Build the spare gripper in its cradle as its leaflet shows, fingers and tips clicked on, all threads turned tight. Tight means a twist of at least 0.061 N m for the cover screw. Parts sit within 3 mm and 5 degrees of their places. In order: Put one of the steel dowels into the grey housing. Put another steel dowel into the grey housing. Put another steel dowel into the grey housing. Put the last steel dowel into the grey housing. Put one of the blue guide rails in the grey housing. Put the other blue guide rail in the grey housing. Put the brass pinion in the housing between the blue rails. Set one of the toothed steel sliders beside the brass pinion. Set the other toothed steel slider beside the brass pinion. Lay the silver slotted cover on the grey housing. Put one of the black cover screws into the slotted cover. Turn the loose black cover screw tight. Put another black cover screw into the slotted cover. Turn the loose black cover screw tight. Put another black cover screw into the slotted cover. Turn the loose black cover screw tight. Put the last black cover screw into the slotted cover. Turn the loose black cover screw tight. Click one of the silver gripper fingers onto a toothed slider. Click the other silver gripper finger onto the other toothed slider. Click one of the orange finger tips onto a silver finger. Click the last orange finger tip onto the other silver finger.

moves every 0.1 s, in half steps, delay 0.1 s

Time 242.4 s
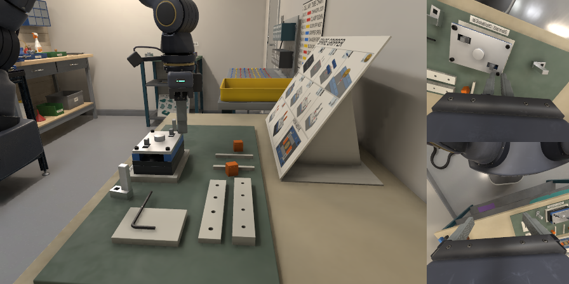C520 R405489302500600500531500595110e334421270 L481548393500600500476500597013e430434415

L493498507501376499500
L492498506500378500500e495490479
L490498505499378499500e495492479
L490498502500376500500e494492473
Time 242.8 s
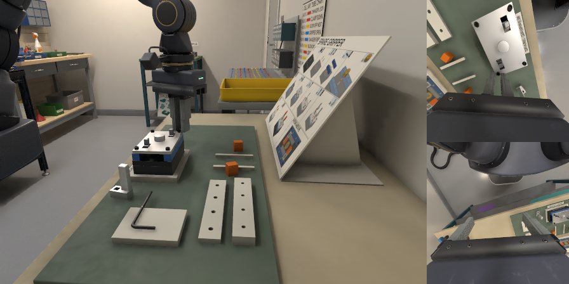C520 R405489302500600500531500595110e334421270 L480547394500600500410500544013e429432409

L490498499500376500500
L490500499500382500487
L493500499501424499500
hold
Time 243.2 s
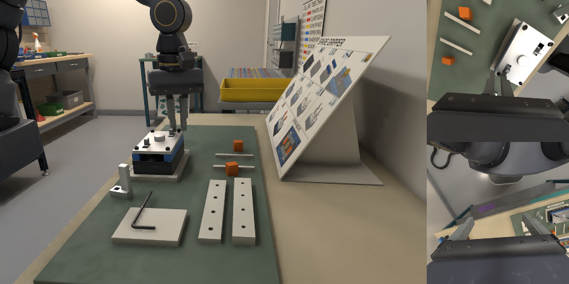C520 R405489302500600500531500595110e334421270 L479548394500600500407500463013e428430403

L499498501500496500500
L499498501
hold
L499498501500508500500
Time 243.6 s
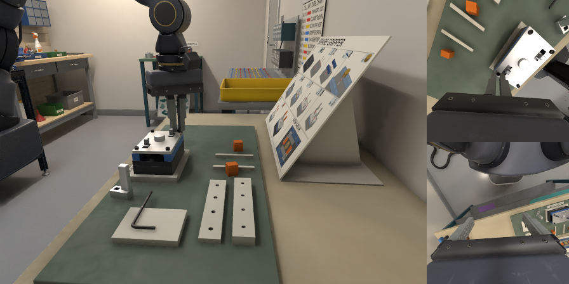C520 R405489302500600500531500595110e334421270 L478548394500600500409500458007e428430402

L503498503500550500500
L506498502500594500500
L507498501500618500500
L507498501499622499500
